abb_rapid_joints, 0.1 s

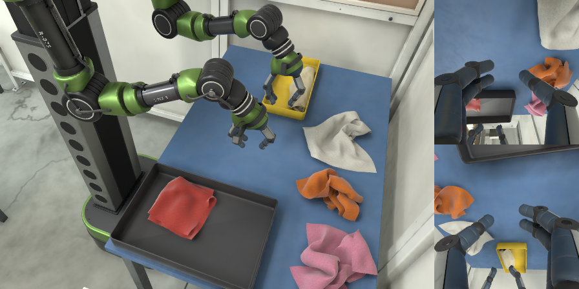R joints -11 1 112 -1 -67 -165, 540 -107 193, 8 18 -98, -100 1 -9, 35, tips 0 -27 145, 12 25 146, -12 25 146. L joints -13 6 106 -2 -66 -164, 570 91 192, 8 -17 -98, 100 0 8, 34, tips 0 26 146, 12 -25 146, -12 -25 146. Torso joints 739. Base. Camera 682 -713 892, -24 61 -75, 93 37 0
T_ROB_R: MoveAbsJ [-11.5,1.4,111.7,-0.7,-67.2,-164.8], vmax, fine, tool0;
T_ROB_R: g_MoveTo 34.8;
T_ROB_R: Set_thumb [0.0,-26.7,145.2];
T_ROB_R: Set_index [11.5,25.2,146.2];
T_ROB_R: Set_middle [-11.5,25.3,146.2];
T_ROB_L: MoveAbsJ [-12.9,6.4,105.8,-1.8,-66.4,-164.1], vmax, fine, tool0;
T_ROB_L: g_MoveTo 34.5;
T_ROB_L: Set_thumb [0.0,26.3,145.6];
T_ROB_L: Set_index [11.5,-25.5,146.3];
T_ROB_L: Set_middle [-11.5,-25.0,146.5];
Set_torso [738.5];
Set_base [0.0,0.0,0.0];

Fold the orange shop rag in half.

T_ROB_R: g_MoveTo 36.7;
T_ROB_R: Set_thumb [0.0,-27.1,145.1];
T_ROB_R: Set_index [11.5,27.2,146.2];
T_ROB_R: Set_middle [-11.5,27.3,146.2];
T_ROB_L: Set_thumb [0.0,26.7,145.3];
T_ROB_L: Set_index [11.5,-26.5,146.2];
T_ROB_L: Set_middle [-11.5,-25.5,146.3];
